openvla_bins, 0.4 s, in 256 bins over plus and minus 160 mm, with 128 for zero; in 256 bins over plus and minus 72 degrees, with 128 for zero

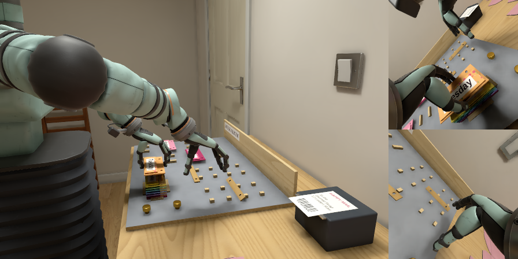R 29 104 681, 4 96 27, 98 -9 18, 81, tips 12 -11 103, 20 87 105, 6 90 105. L -120 103 779, 4 97 25, -98 8 -17, 55, tips 13 -5 104, 18 -72 105, 4 -73 105. Base. Camera 392, -4 -96 -27

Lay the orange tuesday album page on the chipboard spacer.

128 128 128 128 128 128 255 128 128 128 128 128 128 128 128 128 128 133 129 128 128 128 127 128 128 128 128 128 128 128 128 128 128 128 128
